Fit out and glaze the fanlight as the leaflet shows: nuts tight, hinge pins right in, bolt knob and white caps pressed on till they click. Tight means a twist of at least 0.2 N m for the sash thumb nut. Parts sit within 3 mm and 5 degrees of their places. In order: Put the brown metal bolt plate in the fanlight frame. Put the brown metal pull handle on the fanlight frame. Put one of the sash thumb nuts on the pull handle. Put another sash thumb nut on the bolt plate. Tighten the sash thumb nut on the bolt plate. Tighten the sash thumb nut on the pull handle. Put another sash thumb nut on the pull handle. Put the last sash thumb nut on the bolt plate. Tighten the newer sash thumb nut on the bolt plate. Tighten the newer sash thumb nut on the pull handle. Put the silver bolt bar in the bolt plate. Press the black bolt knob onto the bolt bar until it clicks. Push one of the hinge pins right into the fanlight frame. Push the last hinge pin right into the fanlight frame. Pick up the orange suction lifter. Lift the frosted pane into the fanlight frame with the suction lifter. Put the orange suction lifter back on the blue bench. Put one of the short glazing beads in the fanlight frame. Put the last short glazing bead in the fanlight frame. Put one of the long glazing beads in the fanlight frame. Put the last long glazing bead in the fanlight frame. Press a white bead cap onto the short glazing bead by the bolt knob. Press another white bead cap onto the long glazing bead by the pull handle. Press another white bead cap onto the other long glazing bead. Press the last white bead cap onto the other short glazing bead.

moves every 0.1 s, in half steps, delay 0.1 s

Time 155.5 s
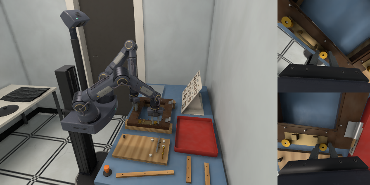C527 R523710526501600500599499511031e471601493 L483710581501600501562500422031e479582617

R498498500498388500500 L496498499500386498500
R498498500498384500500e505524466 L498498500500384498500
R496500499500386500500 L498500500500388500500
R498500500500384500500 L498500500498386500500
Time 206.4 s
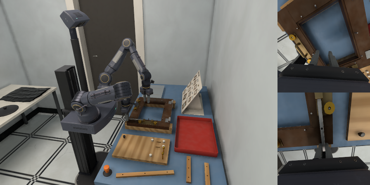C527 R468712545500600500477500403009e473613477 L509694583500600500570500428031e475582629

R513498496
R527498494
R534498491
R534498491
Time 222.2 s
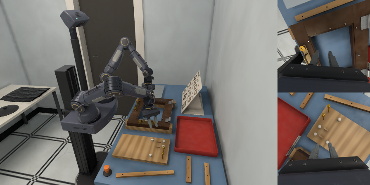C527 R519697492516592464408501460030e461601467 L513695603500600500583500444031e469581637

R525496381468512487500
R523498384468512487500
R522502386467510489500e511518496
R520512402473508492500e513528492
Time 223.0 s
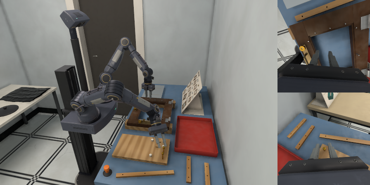C527 R528703453520571432404500472028e465610465 L513694603500600500583500444031e469581637

hold
hold
hold
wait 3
R497514504
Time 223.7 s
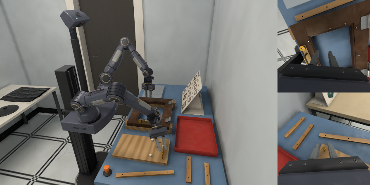C527 R528706453520571432404500472028e466610465 L513695603500600500583500444031e469581637

R497530506
R497536504
R498530502
R498518500
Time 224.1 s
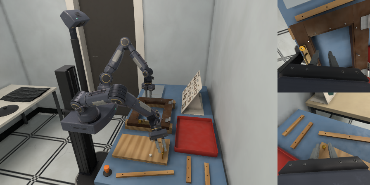C527 R528712453520571432404500472028e468615466 L513695603500600500583500444031e469581637

hold
R498500500
R498498500500500500472
hold
R498498500
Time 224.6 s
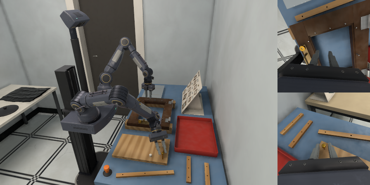C527 R528713453520571432404500472028e469615466 L513695603500600500583500444031e469581637

hold
hold
hold
hold
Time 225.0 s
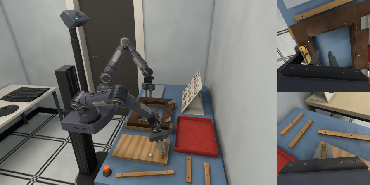C527 R528713453520571432404500472012e469615466 L513695603500600500583500444031e469581637

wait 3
R498482500
R498466500e489484492
R498448502
R498438502
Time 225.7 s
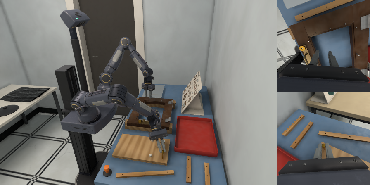C527 R528707453520571432404500472012e466612465 L513694603500600500583500444031e469581637

R502420512
R506414523502500500500
R507440532514504502500
R505476533525510506500
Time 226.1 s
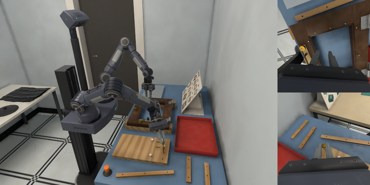C527 R529692458519573435404501472012e462602467 L513694603500600500583500444031e469581637

R505500533533512509500e497514483
R504506535537512508500
R504506537537512508500
R506506539536512506500
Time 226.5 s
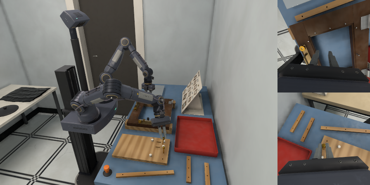C527 R531693465509588454402500481012e461605463 L513694603500600500583500444031e469581637

R507510544538512506500
R509512546538512504500
R510512548538512504500
R510510550536512502500
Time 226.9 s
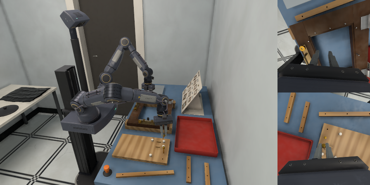C527 R533695475502598479400500490012e463610461 L513694603500600500583500444031e469581637

R510512550536512502500
R510510548536512500500
R512510549538512500500e505544481
R512508549536512500500e505546481
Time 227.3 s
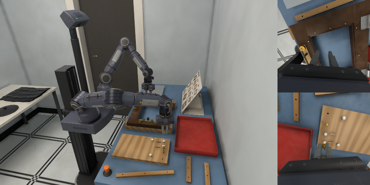C527 R536698485501600506400501499012e464617458 L513694603500600500583500444031e469581637

R512510551536512500500e503542484
R512508549537512498500e499540484
R512508549539512496500
R513506545537512496500
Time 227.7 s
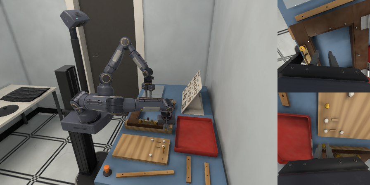C527 R539700496503594533400501509012e464626454 L513695603500600500583500444031e469581637

R511506542535512496500
R512506540537512494500
R510506536537512494500
R509506534535512494500
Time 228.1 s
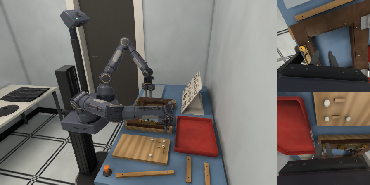C527 R542702505510582556402500518012e462636450 L513694603500600500583500444031e469581637

R510512536530510493500
R512522538523508494500
R509534532
R503540517504502499500
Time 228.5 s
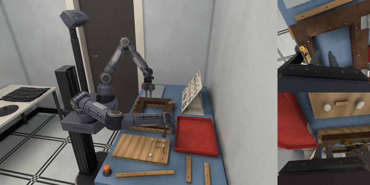C527 R544706512517571569403500523012e462645449 L513694603500600500583500444031e469581637

R501528508
hold
hold
hold
hold
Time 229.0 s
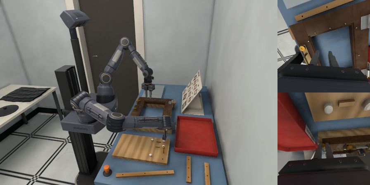C527 R544710513517571569403500524012e462648449 L513695603500600500583500444031e469581637

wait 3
R499498504
R501496506
R503496509
R503498509
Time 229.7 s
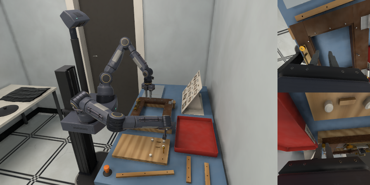C527 R545710514517571569403500524012e463647450 L513695603500600500583500444031e469581637

R500498510
R500498510
R500498510
R500498510
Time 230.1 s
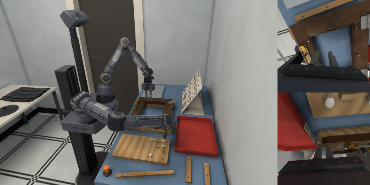C527 R546710516517571569403500523012e464647451 L513694603500600500583500444031e469581637

R500498510
R499500508
hold
R498498502
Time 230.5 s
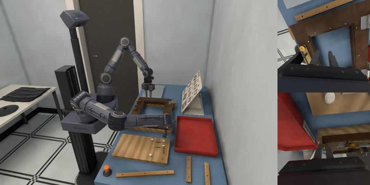C527 R546710518517571569403500524012e464647452 L513695603500600500583500444031e469581637

hold
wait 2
R502498514
R505498529
R508500540
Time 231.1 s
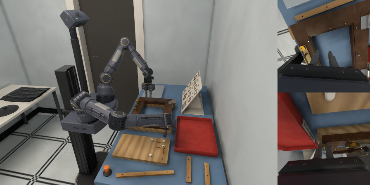C527 R547710521517571569403500523012e466647454 L513694603500600500583500444031e469581637

R506500537e517512521
R505498533500500500500e513510518
R504498527
R503498521
